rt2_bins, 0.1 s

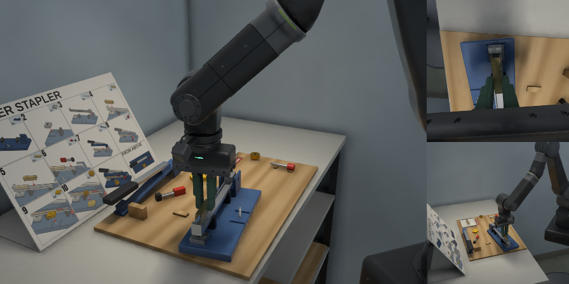R 350 359 936, 0 -1 -100, 60 80 0, 12. Base. Camera -324 558 1349, 88 -28 -38, -31 -95 -1

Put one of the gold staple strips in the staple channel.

0 128 128 124 128 128 128 233 128 128 128
